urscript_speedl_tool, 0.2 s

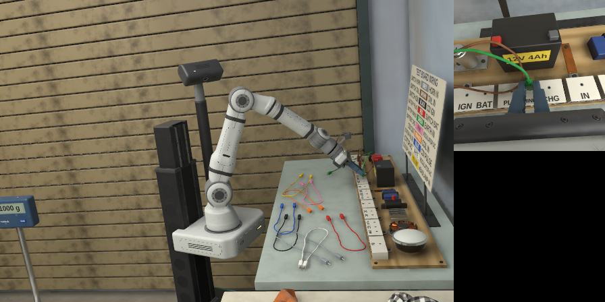R 487 645 1905, 70 70 -15, -21 0 -98, 11. Base. Camera 1534, -3 25 97, 99 12 0

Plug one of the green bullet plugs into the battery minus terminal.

speedl(in_tool([-0.038, -0.001, 0.060, 0.00, 0.00, 0.00]), a=5)
rq_move(255)
set_base([0.000, 0.000, 0.00])
